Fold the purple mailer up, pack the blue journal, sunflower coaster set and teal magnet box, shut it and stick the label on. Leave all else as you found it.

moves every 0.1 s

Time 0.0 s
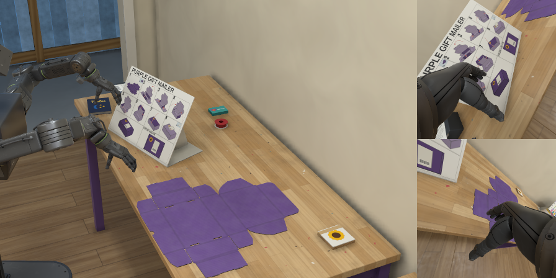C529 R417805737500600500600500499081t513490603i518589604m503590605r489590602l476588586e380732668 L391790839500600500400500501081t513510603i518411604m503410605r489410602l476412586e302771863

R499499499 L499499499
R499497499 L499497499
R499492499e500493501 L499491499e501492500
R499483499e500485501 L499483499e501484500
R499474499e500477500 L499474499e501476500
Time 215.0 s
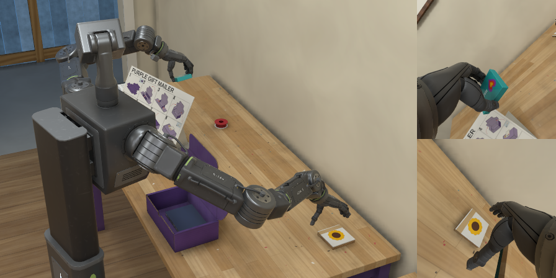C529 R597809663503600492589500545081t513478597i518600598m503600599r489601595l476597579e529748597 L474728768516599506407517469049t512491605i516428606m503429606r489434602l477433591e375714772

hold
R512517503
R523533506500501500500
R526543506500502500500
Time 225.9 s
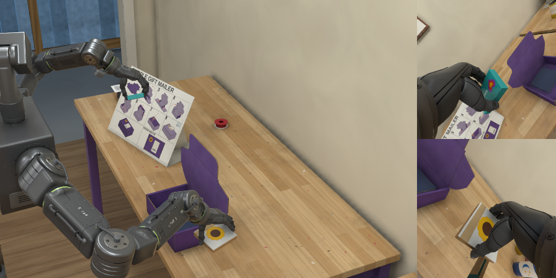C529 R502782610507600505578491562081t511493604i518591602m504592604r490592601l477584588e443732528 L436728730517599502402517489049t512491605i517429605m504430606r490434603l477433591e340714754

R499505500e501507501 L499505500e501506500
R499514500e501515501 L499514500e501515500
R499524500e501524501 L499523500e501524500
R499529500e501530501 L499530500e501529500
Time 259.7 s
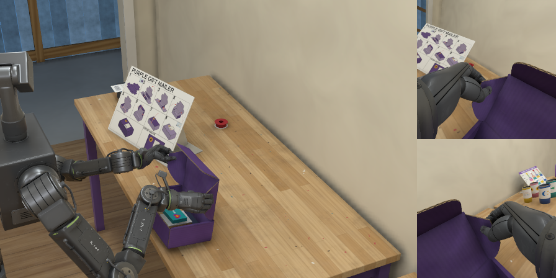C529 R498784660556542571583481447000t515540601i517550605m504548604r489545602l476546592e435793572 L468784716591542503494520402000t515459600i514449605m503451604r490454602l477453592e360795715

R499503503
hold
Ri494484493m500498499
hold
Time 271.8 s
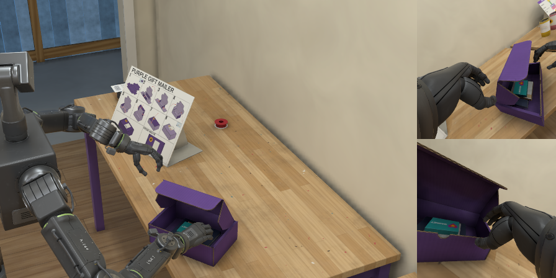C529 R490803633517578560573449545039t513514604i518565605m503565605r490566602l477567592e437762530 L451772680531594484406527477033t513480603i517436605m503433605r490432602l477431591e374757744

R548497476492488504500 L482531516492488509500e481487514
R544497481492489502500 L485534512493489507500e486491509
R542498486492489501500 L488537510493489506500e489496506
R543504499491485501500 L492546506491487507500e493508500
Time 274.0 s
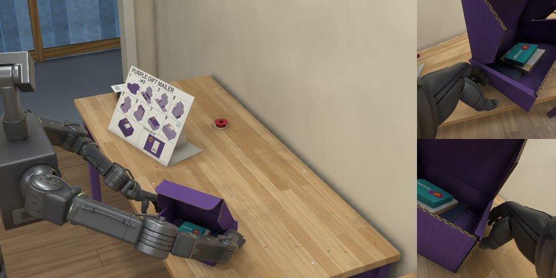C529 R514822643492590542547466582039t513514604i517566605m503565605r490566602l477567592e464748564 L453820679522593470419500442040t512487604i517435605m503434605r490434602l477432592e374772735

R492499503500503500500 L502500508500504499500
R487499504500506500500 L503500517500507499500
R480499506500510501500 L503500527501510498500i501497500
R475499508500513501500 L503499532501511498500i502495500e485480520
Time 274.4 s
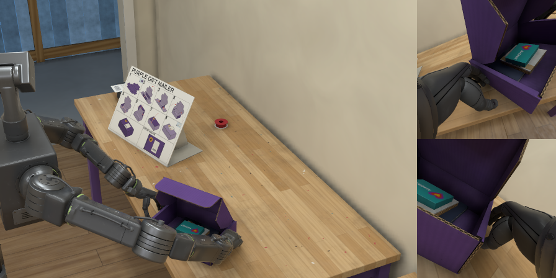C529 R511822644495591542553466578040t513514604i516566605m503565605r490566602l477567592e463748561 L454821684520593469415501448038t512487604i517438605m503434605r490434602l477432592e372770738

R472499509500515502500 L503499534500512497500i502494500e485479519
R471499510500515502500 L504499534500513497500i502493501e487478518
R471499510500514502500 L505499533500514497500i502492501
R471499511500514501500t500499500i503499501 L506499533500514497500
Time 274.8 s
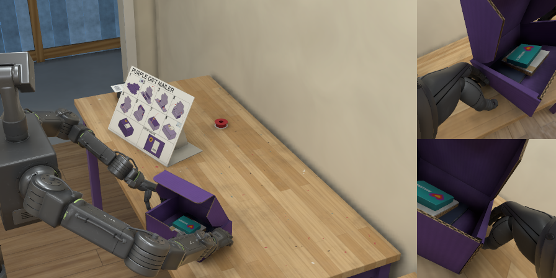C529 R504822646501591542566468568040t512514604i515566605m503565605r490566602l477567592e459753554 L455821694518592467409503459039t512487604i517438605m503434605r490434602l477432592e367763744

R471499512500513501500i505499501 L507500533500514497500i503491500
R471500512501513501500t501499500 L507500533500514497500i504490500
R471500513501513501500e488522498 L508500533500514497500
R471500514501512501500 L509500532500515497500i504489501
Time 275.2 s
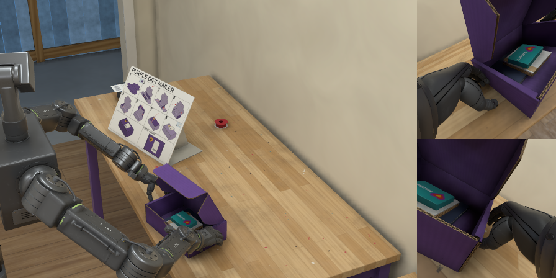C529 R496822648507591541576469557041t513513604i516567606m503565605r490566602l477567592e455761551 L456821705515592464404505472039t512487604i517437605m503434605r490434602l477432592e364757747

R471499515501512501500i505497500 L510499531500515497500i504489501
R473499515501511501500 L510499530500514497500
R478499512501507501500i505497499 L509498522500510497500i504490500
L506497513i504490500
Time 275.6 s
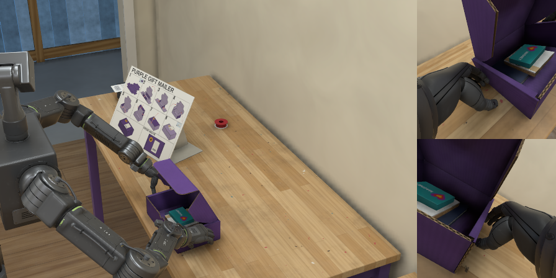C529 R490822651511591541583469547040t513513604i517564605m503565605r490566602l477567592e452766552 L458822714513592463401508485040t512487604i517434605m503434605r490434602l477432592e367749749

Ri505499500
hold
hold
Ri504502500 Li505493500
hold
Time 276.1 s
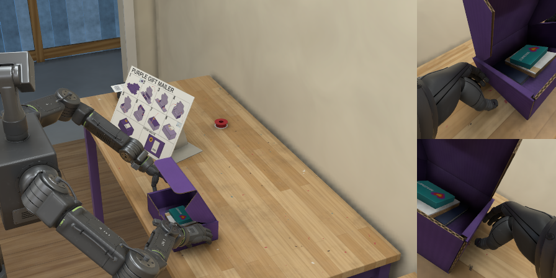C529 R489822651511591541583469546039t513513604i519562605m503565605r490566602l477567592e452766552 L459821715513592463401508486041t512487604i517432605m503434605r490434602l477432592e368747749

R497499502i503503501 L499498497i505494500
R498497496501499500500i503504501 L496497502
R499494489i503505501 L493494508500502499500
R502486488501497500500 L493487509501502497500i504495501
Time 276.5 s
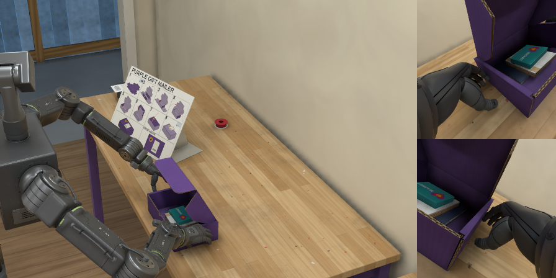C529 R489821650511590541583469546040t513513604i521566606m503565605r490566602l477567592e452766551 L458820717513592463401509487043t512487604i521428605m503434605r490434602l477432592e367746750

R505475490501493500500i502504500 L495477508502502493500i502499501
R508458495501487499500i497500500 L498464504505500487500i497505500
R509442498501481498500i496499500 L501450502507499482500i496507500
R509432501502480496500e515445489 L504440501509499480500
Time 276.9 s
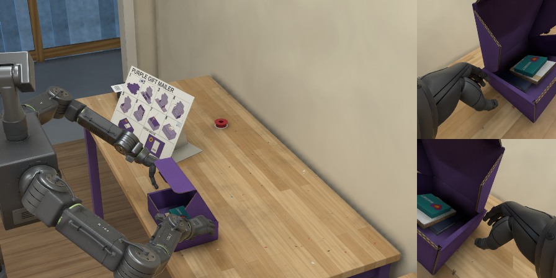C529 R491812648507590543577468555041t513513604i519567606m503565605r490566602l477567592e454758546 L458812718522591466403519488042t512487604i520431606m503434605r490434602l477432592e360746751

R509427503502483494500 L507433500510500480500i498503500
R507429509503488491500 L512431496510502482500
R504436516503492489500i500499500 L515433491509503485500e500486503
R497454526502496489500 L517449481507503488500
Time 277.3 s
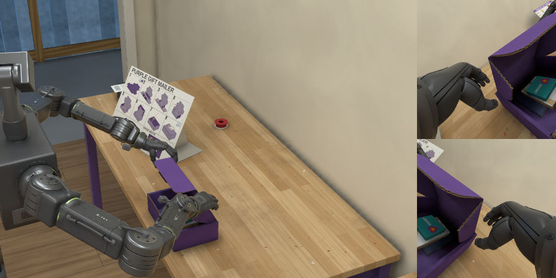C529 R493788652508588547564460565040t513513604i518566606m503565605r490566602l477567592e457744544 L462789717540588477409540493041t512487604i518434606m503434605r490434602l477432592e355745753

R490473532501498491500 L516469472505502492500
R484490528502500494500 L510488469503500494500
R480500519503500495500 L502499471502500495500
R478508508505501494500 L492508477502499492500
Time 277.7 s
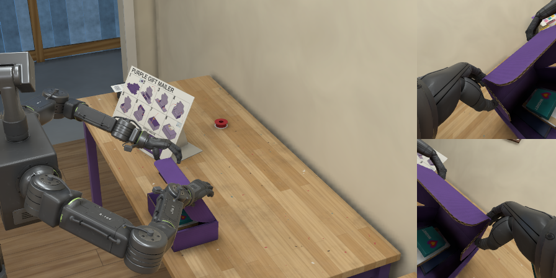C529 R489785660514587548561454565040t512513604i518565606m503565605r490566602l477567592e459746549 L466785709546587480411546495041t511488604i518434606m503434605r490434602l477432592e359747752

R477513500507501491500 L484513483502499489500
R477518494509501487500t501501500 L479518489503499484500
R479521489511500484500t502501500 L477521493504500481500t503499501
R481521486512498483500e470539482 L477521496504502479500
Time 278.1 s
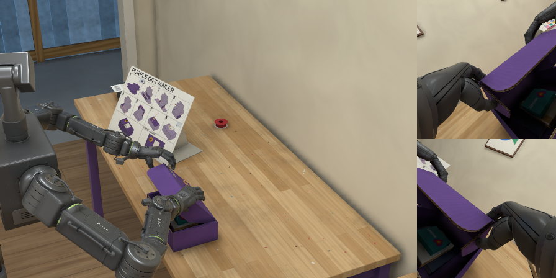C529 R483789658525579556554441560040t511513604i518565606m503566605r490566602l477567592e454756546 L461790706559579483420560497041t511487604i518434606m503434605r490434602l477432592e352758749

R484520485512496485500t503500500e469535483 L479520498503503481500t504499501
R489515489509496489500 L484516499502503487500
R493510493
Lt502500500
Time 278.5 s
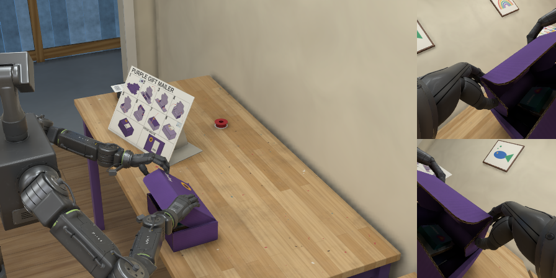C529 R481793655531571564545430555040t512513604i518565606m503566605r490566602l477567592e447764541 L457793705569571483428570501040t513487605i518433606m503434605r490434602l477432592e343769744

Lt502500499i500502499
Rt502500501 L499501500500500499500
hold
hold
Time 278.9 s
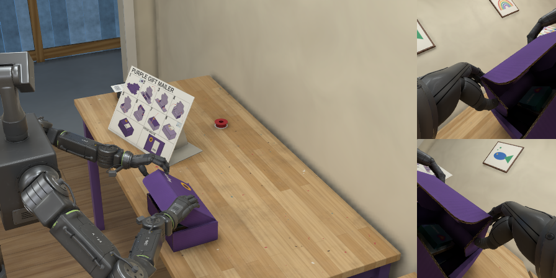C529 R480794655532570564544429555040t513513605i518565606m503566605r490566602l477567592e446765541 L457794705570570483429571501041t513487604i518434605m503434605r490434602l477432592e342770743

Lt501500500
L498497501500501501500i500502500
L495483509500502506500
L493466517499502513500t501502500i499500500m500498500r500498500l500498500
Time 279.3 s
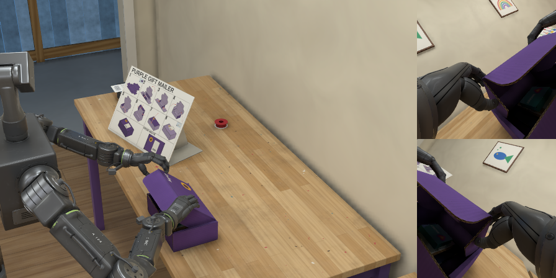C529 R480794655532570564544429555040t513513605i518566606m503566605r490566602l477567592e446765541 L456792706567572482427569502040t514487604i518435605m503434605r490434602l477432592e342768744

Rt501500499 L493447513499500518500t500502500i500499500
L494437502499497521500t499503500i500497500m500497500r500498500l500498500
L497447480501496519500t499504500i500495500m500496500r500496500l500496500e528441515
L501464459502497516500t499502500i500497500m500498500r500498500l500498500
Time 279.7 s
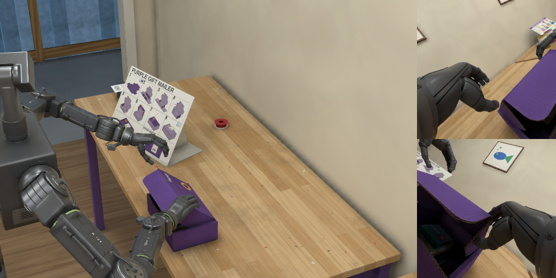C529 R480794655532570564544429555040t513513604i518566606m503566605r490566602l477567592e446765541 L455776706553583483416554499047t513491604i517431605m503431605r490430602l477428592e347746753

L507481442502498511500t499504500i500495500m500496500r500496500l501498500
Ri500500499 L513492433502499507500
L516500432e567515479
L517506434502500501500e565519473
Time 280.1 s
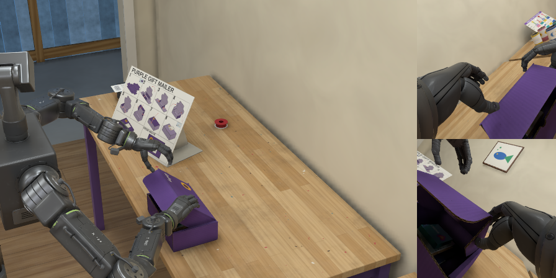C529 R481794655532570564545429555040t513513604i518566605m503566605r490566602l477567592e446765541 L460774687546587485411546499054t513494604i517427605m503428605r490427602l478427592e365746750

L516513439l500499500e558522470
Rt500500501i499499500 L514517446e549524468
L509515462501499499500
L505509478l499499500
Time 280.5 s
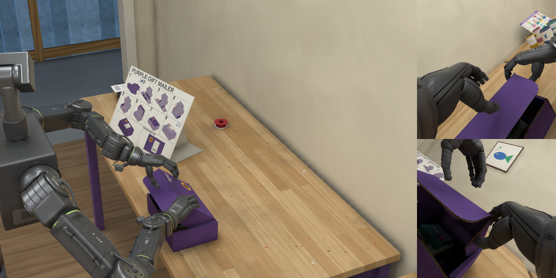C529 R481794655532570564545429555040t513513605i517566605m503566605r490566602l477567592e446765541 L464778672546588487412547499054t512494604i517427605m503427605r490427602l477426592e381752742

Ri500499501
hold
hold
Rt500500499i501498500
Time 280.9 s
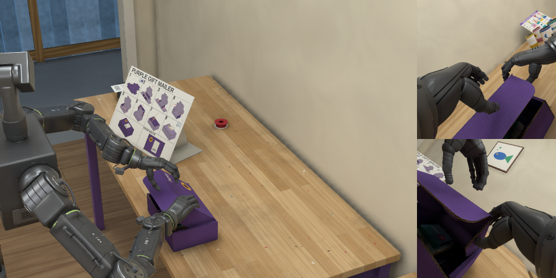C529 R480794655532570564544429555040t512513605i517566606m503566605r490566602l477567592e446765541 L465779670547587487412547499054t512494604i517427605m503427605r490427602l476425592e383754740

L499501500
R499500500 L499508500500500499500
R500499499500501501500 L499516500500500498500
R505498491500505504500t501501500 L499515500
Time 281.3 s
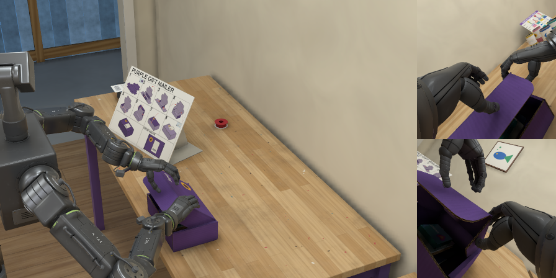C529 R481794655532570564545430555040t512513604i518566606m503566605r490566602l477567592e446765541 L465781670548587487412548499054t512494604i517427605m503427605r490427602l476425592e383755740

R510497484500509508500 L499511500
R512497481502513512500
R511499484503516514500i500500499
R506506491505519515500i500501500
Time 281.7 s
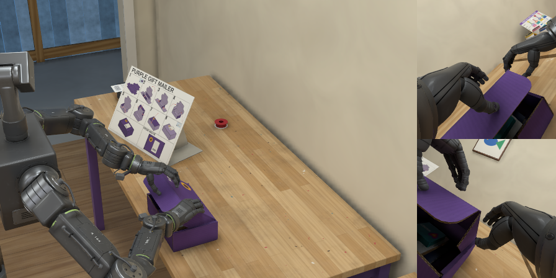C529 R484793650531573561560435547039t513513604i518564605m503566605r490566602l477567592e446763539 L465783670548587487413548499054t512494604i517427605m503427605r490427602l476425592e382757740

R502514499507520515500
R499521504507519513500e498523517
R497526507507517511500
R496525508504512508500 Lt501501501
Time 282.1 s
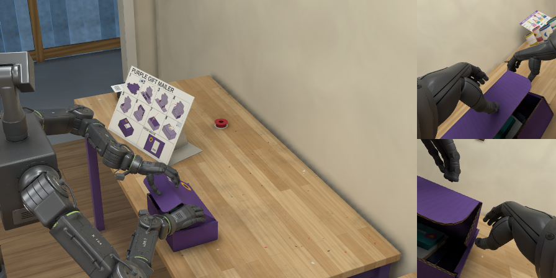C529 R485800650533573560576442529039t513513604i518565606m503566605r490566602l477567592e445768543 L465783670548587487412548499054t512494604i517427605m503427605r490427602l476425592e382757740

R496522508
R496518506501504502500 L499500500500500499500
R497515504 L499501500500499497500t500501500
L497508500499499491500
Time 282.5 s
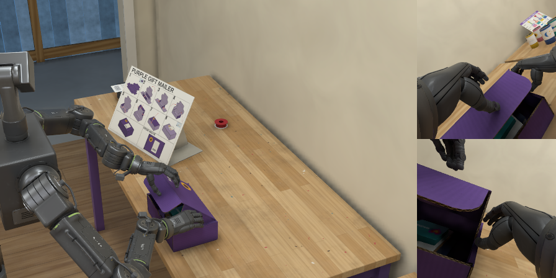C529 R484805652533573560579444524038t513515604i518565606m503566605r490566602l477567592e443774546 L465784670549586487413550498054t513494605i517427605m503427605r490427602l476425592e382758740

Rt500499501 L496515500499499484500
L496521501499500479500e475535495
R500503501t499495501 L497523503500500477500e473536493
Rt498493501 L499523504500500476500
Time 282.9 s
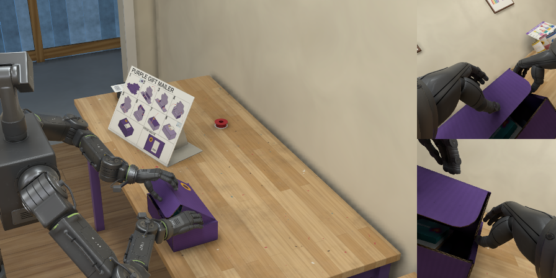C529 R483806652533573559579444524035t514518604i518565606m503566605r490566602l477567592e443774546 L465789671566574487425566498055t513495605i517427605m503427605r490427602l476425592e376766738

Rt498492501 L501523504500500477500
Rt498491501 L500523503500500478500t499500499
Rt497490501 L499524502500501480500
Rt497489500 L497523501500500484500
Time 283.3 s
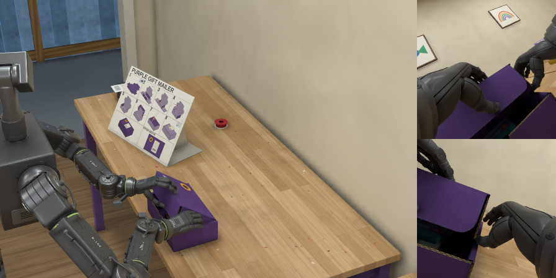C529 R484806652533573559580444524035t514517604i518565606m503566605r490566602l477567592e443774547 L465795672581558488442581498055t514494604i517427605m503427605r490427602l476425592e368777734

L495522500501501487500
Rt497488500 L493521499501500490500t498499500
Rt496487500 L492518498500500493500i500502501
Rt496487500 L494513498
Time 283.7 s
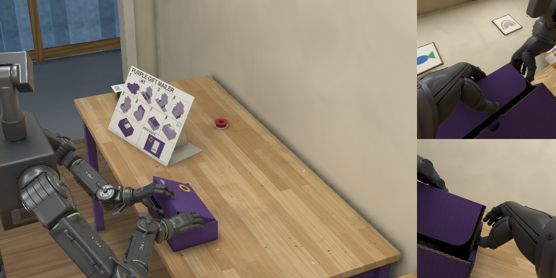C529 R484806652533573559580444524036t514517604i518565606m503566605r490566602l477567592e443774547 L464800671586549488450587499055t514494604i518425605m503427605r490427602l476425592e365782731

Rt496486500 Lt497500501
Rt496485500 L498504500500500499500
Li500504500
Rt495484501 Lt498498500i500499500r500501500l500502500
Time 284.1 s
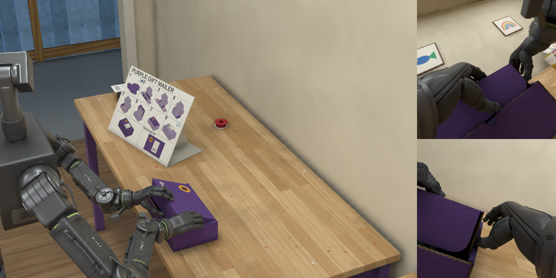C529 R484806652533573559580444524037t514516604i518565606m503566605r490566602l477567592e443774547 L463802671587548488451587498056t513495605i518426606m503427605r490427602l476425592e364783730

Lt500492500i500502500m500502500r500504500l500504500
Rt495483500 Lt500482498i500507500m500505499
Lt501473495i500513499m500508498
Rt495482499 L500501500t501473494i499514499r500501500
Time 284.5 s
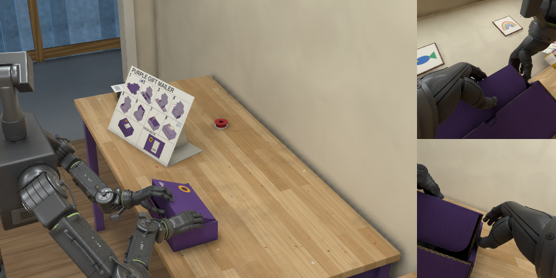C529 R484805652533573560579444524037t513516604i518565606m503566605r490566602l477567592e443774547 L463802671587548488451587499036t515479603i518430606m503431604r490431602l476429592e364783730

Rt494481499 L499501500i499515498m500510499r500502500l500501500
Lt499491498i500511499r500504500l500504500
Rt494481499 L498502501t498500500i500508499m500505500
Rt494480499 Lt497510502i500502500m500500501r500501500l500501500
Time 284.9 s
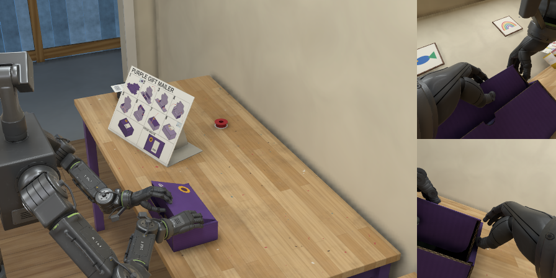C529 R484805652533573560579444524038t513515604i518565606m503566605r490566602l477567592e443774547 L463802671587548488451587499025t516473602i518435605m503436605r490434602l476433592e364784730

Lt497516502i500498500m500497500r500498500l500498500
Lt496517502i500497500m500496500
Lt496514501m500497500
Lt497509500
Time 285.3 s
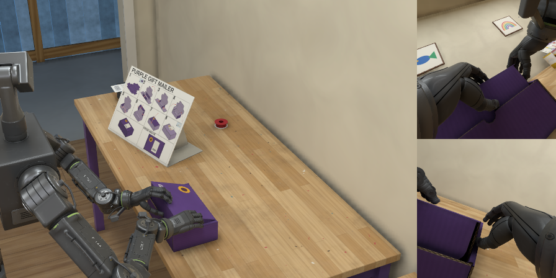C529 R484805652533573560579444524038t513515604i518565606m503566605r490566602l477567592e443774547 L462802671587548488451587499046t514490604i518432605m503433605r490432602l476431592e363784730

Lt497506500
Rt495481498 Lt497503500
Lt497501500
Lt497504500i500496500m500496500r500496500l501495500
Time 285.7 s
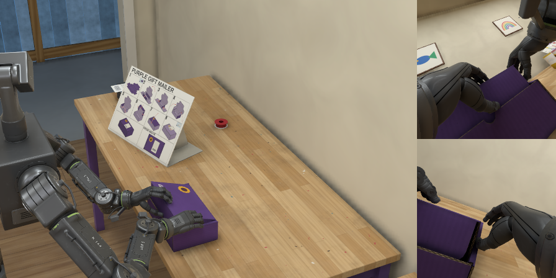C529 R484805652533573560579444524039t513514603i518565606m503566605r490566602l477567592e443774547 L462802671587548488451587499048t513493604i518432605m503432605r490432602l476430592e363784730

Rt495482499 L498500502500499503500t497505500m500495500r500495500l501497500
Rt495483499 L495501503499498507500l500496500
Rt496484499 L492502504499498510500t497508499i500495500m500495500r500495500l500498500
Rt496485499 L491503503499498512500i500497500m500497500r500497500l500499500e498492509
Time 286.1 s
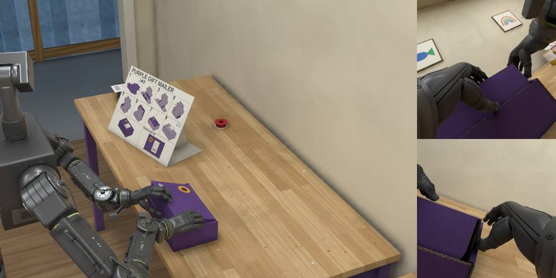C529 R484806652533573560579444524039t513514603i518565606m503566605r490566602l477567592e443774547 L461803672583554489445584497054t513493605i518427605m503426605r490426602l477425592e362783731

Rt496486499 L490504502499498514500t497511499i500496500m500496500r500496500l500496499
Rt496487499 L490506501499499516500t497513499i500498500
Rt496488499 L489512499499499517500t500505499l500497499
L489518498499500518500t502497500
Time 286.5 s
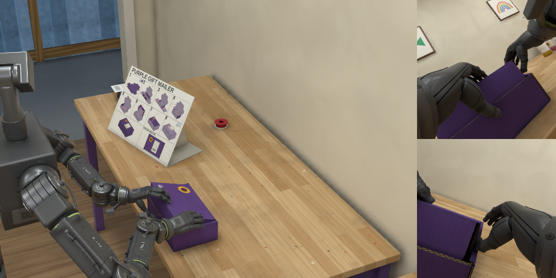C529 R484806653533573559579444524039t513514601i518565606m503566605r490566602l477567592e443774547 L458805672574567489433574494069t510503604i518421605m503422605r490423602l477422591e362780733

L491523498499500517500
L493524499499500516500t502496501i499503501
L495522499499500513500m500503501
L497519500499500510500i499503500
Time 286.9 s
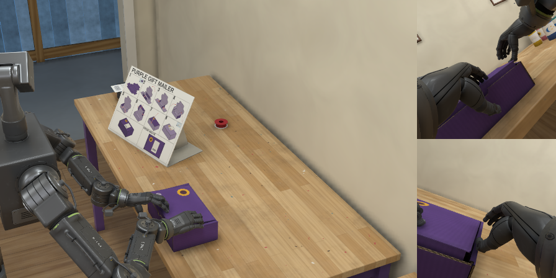C529 R484806653533573559579444524039t513514601i518565606m503566605r490566602l477567592e443774547 L456813671562577488422562493063t513498604i517423606m503422605r490422602l477422591e363780733

Rt497488501
L499507500i500500499m500503500
Li501499500
Rt497488500 Lm500504499
